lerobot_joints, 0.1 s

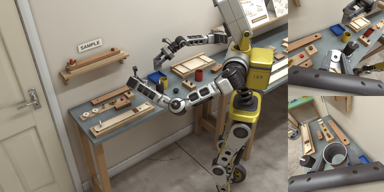R joints 53 52 -55 104 -119 44 10, 574 -161 1042, 67 49 -56, 59 -81 0, 54. L joints 58 26 -42 62 -80 77 -66, 579 91 1029, 7 -82 -57, -100 -9 0, 25. Torso joints 479. Base. Camera -15 1486 2030, 32 -75 -59, -94 -35 -6
{"right_j1.pos": 53.1, "right_j2.pos": 51.7, "right_j3.pos": -55.4, "right_j4.pos": 103.6, "right_j5.pos": -119.2, "right_j6.pos": 43.5, "right_j7.pos": 10.3, "right_grip.pos": 49, "left_j1.pos": 58.4, "left_j2.pos": 26.4, "left_j3.pos": -42.2, "left_j4.pos": 62.2, "left_j5.pos": -80.2, "left_j6.pos": 77.1, "left_j7.pos": -66.0, "left_grip.pos": 23, "t1.pos": 478.7, "forward.pos": 0.0, "left.pos": 0.0, "turn_left.pos": 0.0}

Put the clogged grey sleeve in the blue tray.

{"right_j1.pos": 51.5, "right_j2.pos": 54.3, "right_j3.pos": -55.2, "right_j4.pos": 99.2, "right_j5.pos": -121.5, "right_j6.pos": 39.6, "right_j7.pos": 12.4, "right_grip.pos": 45, "left_j1.pos": 58.3, "left_j2.pos": 26.3, "left_j3.pos": -42.2, "left_j4.pos": 62.0, "left_j5.pos": -80.2, "left_j6.pos": 77.1, "left_j7.pos": -66.2, "left_grip.pos": 0, "t1.pos": 480.0, "forward.pos": 0.0, "left.pos": -0.1, "turn_left.pos": 0.0}
